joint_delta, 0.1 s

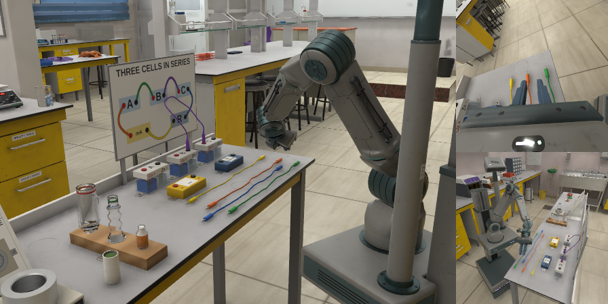R joints -80 31 -72 127 -46 28 -49, 523 -4 89, 50 -63 -59, -87 -39 -32, 21. Torso joints 314. Base. Camera -609 926 530, 81 -51 -30, -54 -84 -2

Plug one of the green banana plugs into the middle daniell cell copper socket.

R567512561501494536415500 B500500500
